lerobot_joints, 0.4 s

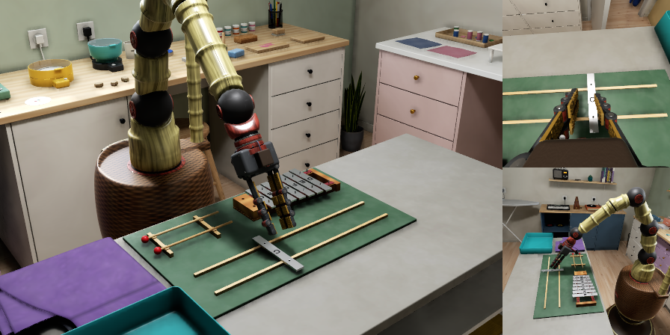R joints 6 12 14 106 14 15 -17, 703 -49 85, 55 1 -84, -1 -100 -1, 34. Torso joints 30. Base. Camera 1610 -793 789, -72 54 -44, 60 80 -1
{"j1.pos": 5.7, "j2.pos": 12.0, "j3.pos": 14.0, "j4.pos": 105.6, "j5.pos": 13.9, "j6.pos": 15.4, "j7.pos": -17.4, "grip.pos": 26, "t1.pos": 30.4, "forward.pos": 0.0, "left.pos": 0.0, "turn_left.pos": 0.0}

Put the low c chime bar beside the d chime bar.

{"j1.pos": 7.0, "j2.pos": 13.7, "j3.pos": 15.9, "j4.pos": 104.1, "j5.pos": 17.6, "j6.pos": 12.6, "j7.pos": -22.2, "grip.pos": 26, "t1.pos": 30.4, "forward.pos": 0.0, "left.pos": 0.1, "turn_left.pos": 0.0}
